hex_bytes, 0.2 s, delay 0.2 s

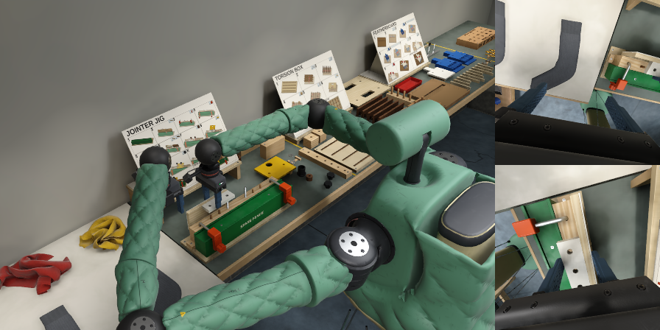R -156 1116 1369, 0 100 0, -69 0 72, 52. L -278 991 1137, 0 100 0, 72 0 70, 110. Base. Camera 1264, -2 58 82, 100 3 0

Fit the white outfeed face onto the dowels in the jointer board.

800804807800800800A75800800800800800800000800800800
